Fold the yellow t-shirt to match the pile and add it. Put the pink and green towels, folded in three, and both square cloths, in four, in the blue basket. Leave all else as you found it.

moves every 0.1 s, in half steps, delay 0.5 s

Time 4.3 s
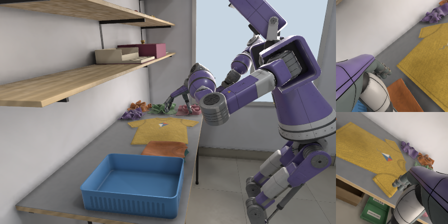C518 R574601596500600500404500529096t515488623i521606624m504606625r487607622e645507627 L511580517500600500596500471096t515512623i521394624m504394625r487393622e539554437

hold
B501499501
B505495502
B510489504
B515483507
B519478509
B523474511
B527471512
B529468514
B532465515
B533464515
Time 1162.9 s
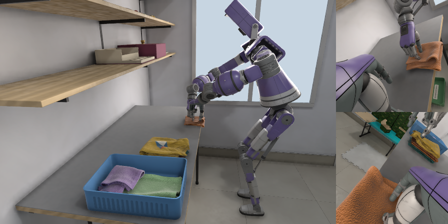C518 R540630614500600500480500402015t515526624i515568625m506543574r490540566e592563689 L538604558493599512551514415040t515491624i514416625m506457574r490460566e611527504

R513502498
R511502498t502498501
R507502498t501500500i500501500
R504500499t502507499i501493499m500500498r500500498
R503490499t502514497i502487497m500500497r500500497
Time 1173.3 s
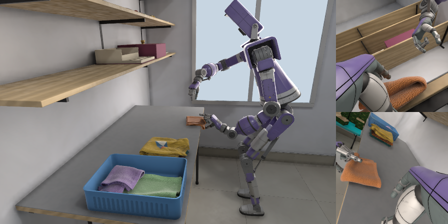C518 R547606665492599489441487420027t515518624i515577626m507543575r490540566e621551736 L556633613416528546524596487056t515502625i515405627m506457573r490460565e652597563

L500490500494500492500i500506500
L500494500494500492500t500493500i500507500
L500494500496500492500i500505500
L500496500496500492500t500494500i500505500
L500498500494500492500t500491500i500505500
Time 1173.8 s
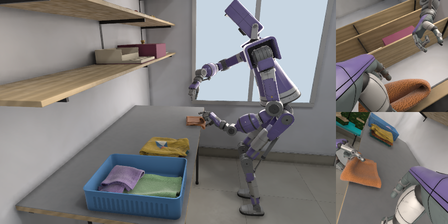C518 R547606665492599489441486420027t515518624i515577626m507543575r490540566e621551736 L555630614418534545530594484050t515498624i515409625m506457574r490460566e656595560

L500500500494500492500t500489500i500507500
L501500498496500492500t500491500i500505500
L503502499496500492500t500497500i500505500
L502504501494500492500t500498500i500505500
L502506501494500492500t500497500i500507500
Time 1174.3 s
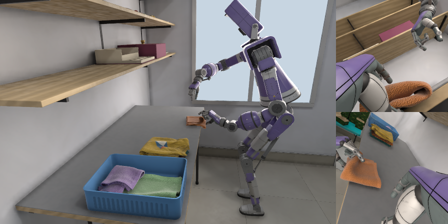C518 R547606665492599489441486420027t515518624i515577626m507543575r490540566e621551736 L555629613420541544536591480038t515490624i515417625m506457574r490460566e658594558

L500506500496500492500t500496500i500505500
L501506498496500492500t500494500i500505500
L501506498494500492500i500505500
L503506499494500492500t500495500i500505500
Lt500495500i500505500
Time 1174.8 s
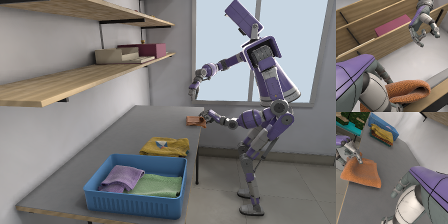C518 R547606665492599489441486420027t514518624i515577626m507543575r490540566e621551736 L556630613424550542544586476024t515480625i515426625m506457574r490460566e660593557

L502504501t500495500i500505500
Lt500499500i500502500
Lt501491498i501509498m500500499r500500499
Lt501483495i502516495m500500497r500500497
Lt502480493i503520493
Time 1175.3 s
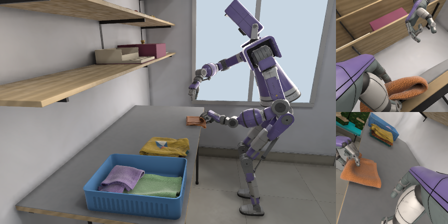C518 R547606665492599489441487420027t514518624i515577626m507543575r490540566e621551736 L556631613428557539550582472013t515473625i515434626m506457574r490460566e661592555

Lt501484494m500500497r500500497
L501500498m500500497r500500497
Lt501485495m500500497r500500497
Lt501484494i503516493m500500497r500500497
Li503517493m500500497r500500497
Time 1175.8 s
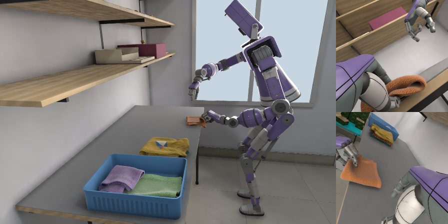C518 R547606665492599489441487420027t515518624i515577626m507543575r490540566e621551736 L556632613428557539550582472000t516464623i516442624m506457572r490460564e661592556

Lm500500497
Lm500500497r500499498
Lm500500497r500499498
hold
L500498500501500498500m500499498r500499499
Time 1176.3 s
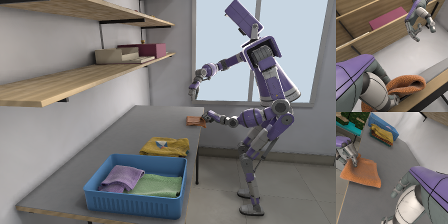C518 R547606665492599489441487420027t515518624i515577626m507543575r490540566e621551736 L557632613428557539550582472000t516463623i516442624m506456568r490460560e661592555

R498494506497502501500 L497490501496500492500
R495488513497502503500 L495480502494498487500r499498499
R494486517496502505500 L495470502493496485500
R493486514494500504500 L497466503493496485500
R493486513495500502500 L495466502492498487500
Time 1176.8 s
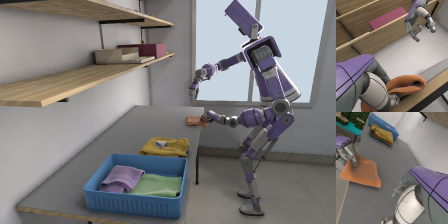C518 R547606665492599489441487420027t514518624i515577626m507543575r490540566e621551736 L557632613428557539550582472000t516463623i516442624m506456564r490459557e661592555

R493486514497502503500 L491466501491498484500
R492486516496502505500 L489462502490496480500
R495486515494502504500 L488460504489494477500
R495488515495502502500 L488460504488492474500
R493486514495502502500 L486460503488492474500
